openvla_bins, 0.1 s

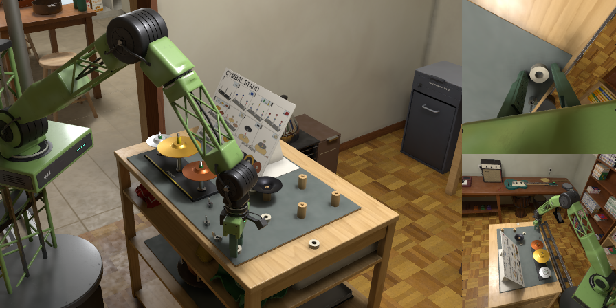R 15 281 1578, 0 87 50, -27 48 -83, 44. Base. Camera 1805, 0 -87 -50

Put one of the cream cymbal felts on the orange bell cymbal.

128 128 128 128 128 128 56 128 128 128
